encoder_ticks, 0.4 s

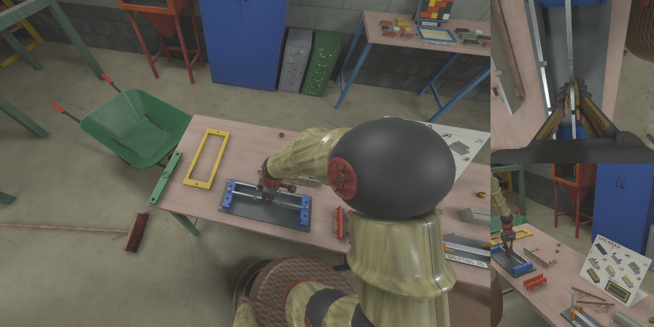R joints -32 2 40 113 0 26 -62, 377 217 59, 0 0 -100, -100 -7 0, 7. Torso joints 255. Base. Camera 42 215 872, 51 16 -85, 30 -95 0
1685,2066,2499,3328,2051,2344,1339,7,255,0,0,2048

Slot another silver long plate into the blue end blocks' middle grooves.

1685,2081,2511,3322,2050,2323,1340,0,255,0,0,2048
